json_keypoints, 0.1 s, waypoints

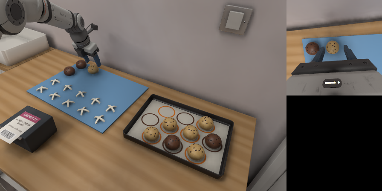R 806 268 69, 34 0 -94, 0 -100 1, 64. Base. Camera 182 -363 558, 68 37 -63, 50 -86 4
{"arm": {"points": [765.6, 268.4, 182.3, 805.8, 309.6, 69.0, 805.9, 226.1, 69.5]}, "base": [0.0, 0.0, 0.000]}

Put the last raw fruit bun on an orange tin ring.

{"arm": {"points": [765.7, 269.8, 174.9, 806.0, 311.2, 61.8, 806.1, 227.7, 62.1]}, "base": [0.3, 0.0, 0.000]}
